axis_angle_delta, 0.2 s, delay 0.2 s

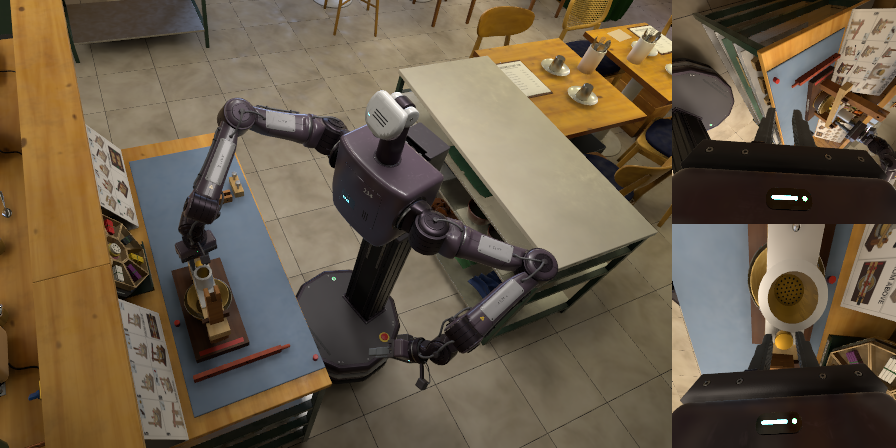R 569 -200 197, 0 0 -100, 100 -8 0, 32. L 311 350 210, 42 -58 -69, 64 -35 68, 23. Base. Camera 866 582 1490, -46 -41 -79, -77 62 13

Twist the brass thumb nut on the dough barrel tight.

right position: 0.0 -0.1 0.0; rotation: 0.01 0.01 1.00 39.5; gripper: 1.6
left rotation: 0.78 0.60 0.18 0.1
base: 0.0 0.0 0.0
